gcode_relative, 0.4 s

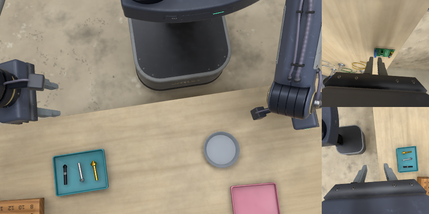R 433 -399 142, 0 34 -94, 100 -2 0, 49. L 522 196 44, 1 56 -83, -100 2 0, 13. Camera 592 -191 777, -17 3 -99, 15 99 1

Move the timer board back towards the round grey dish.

T2 G91 G1 X1.7 Y0.5 Z-12.9 A0.2 B0.1 C0.8 S12.5
